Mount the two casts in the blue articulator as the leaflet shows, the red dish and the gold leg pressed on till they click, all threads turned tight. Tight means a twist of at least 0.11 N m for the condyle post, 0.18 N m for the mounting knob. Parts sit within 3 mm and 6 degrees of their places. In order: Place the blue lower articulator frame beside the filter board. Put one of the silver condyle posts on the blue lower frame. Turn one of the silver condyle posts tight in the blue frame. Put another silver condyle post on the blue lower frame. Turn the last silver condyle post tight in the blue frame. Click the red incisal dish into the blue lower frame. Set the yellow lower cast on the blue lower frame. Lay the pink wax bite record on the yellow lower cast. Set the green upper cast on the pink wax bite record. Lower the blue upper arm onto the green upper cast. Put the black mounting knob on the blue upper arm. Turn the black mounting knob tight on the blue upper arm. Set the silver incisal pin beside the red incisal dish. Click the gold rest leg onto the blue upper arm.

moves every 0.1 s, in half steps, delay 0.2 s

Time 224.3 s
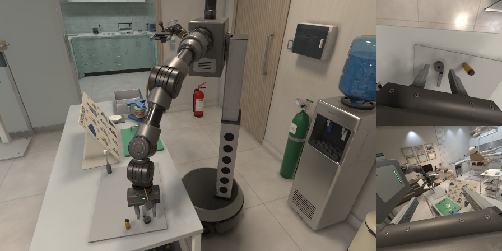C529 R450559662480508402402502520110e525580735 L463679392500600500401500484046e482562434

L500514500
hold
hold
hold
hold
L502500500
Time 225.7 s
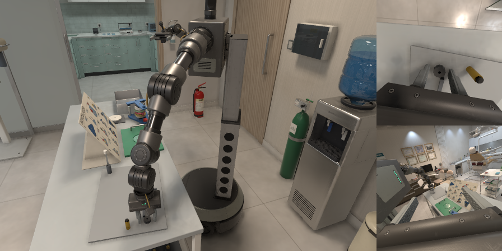C529 R450559662480508402402502520110e525580735 L463685392500600500401500484038e481568436

hold
L500488500
L500466500
L494442503
L486428513
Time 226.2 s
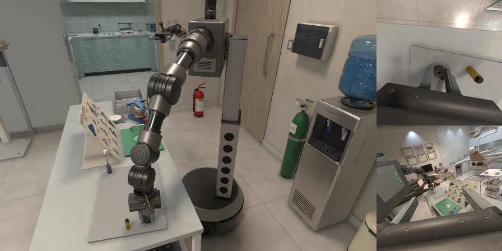C529 R450559662480508402402502520110e525580735 L463684392500600500401500484027e481567436

L473422527
L457420545
L441426560
L434436569502498498500
L431444575
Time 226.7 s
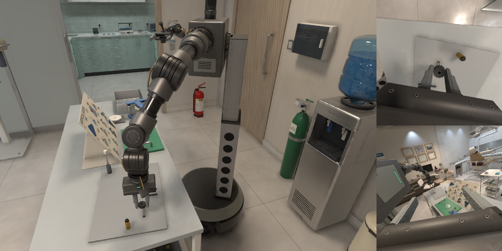C529 R450559662480508402402502520110e525580735 L457667397499600499401499484027e487550431

L432450581500496500500
L434456583500496500500
L436460587500494500500
L437464591502494498500
L439468594502492498500
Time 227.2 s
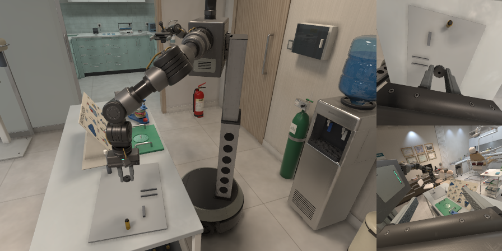C529 R450559662480508402402502520110e525580735 L441652416500600499402499481027e489546430

L441470594500492500500
L443472596500490500500
L448474599500488500500
L452476601500488500500e439504523
L452476605500488500500e434498529
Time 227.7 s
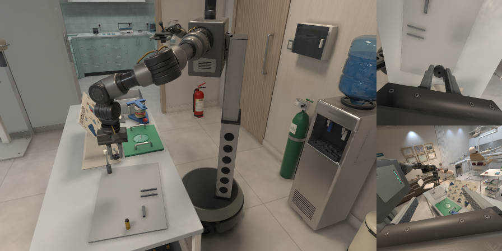C529 R450559662480508402402502520110e525580735 L425644440500600500403500474027e479548433

L454478603500486500500e436504533
L462482604502484498500e438508535
L466484607502484498500e433506541
L466484607500484500500e432492545
L467484611500484500500e428480552
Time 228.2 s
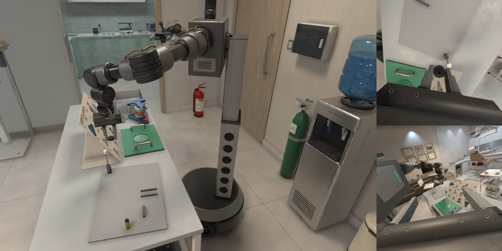C529 R450559662480508402402502520110e525579735 L414638467500600500407500463027e464549441

L471484613500482500500e425468560
L475486612500482500500e426468564
L479490612500484500500e429468570
L483492613502484500500e435472577
L485490613502484498500
